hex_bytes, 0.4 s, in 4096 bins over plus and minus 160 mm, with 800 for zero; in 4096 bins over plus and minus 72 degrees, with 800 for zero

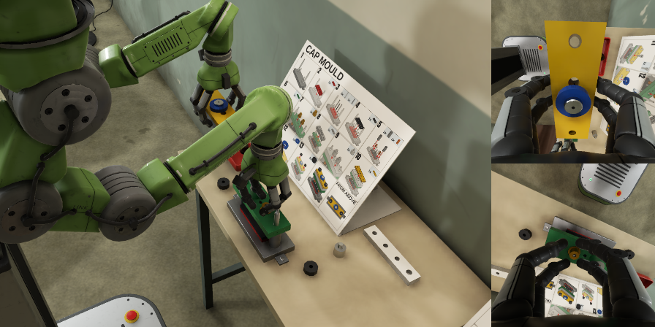R 52 792 721, 0 100 0, -78 0 62, 10, tips 18 -15 145, 18 12 144, -18 13 144, -18 -13 144. L -50 738 958, 0 100 0, 89 0 46, 49, tips 18 33 146, 18 -32 146, -18 -32 146, -18 33 146. Base. Camera 920, 1 68 73, 100 -2 0

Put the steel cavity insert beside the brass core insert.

6CF50963F8027FB7F2BE58007A881280087A82180087381F80078281F800800800800800800BA7800800800800800800800800800800800800800800800
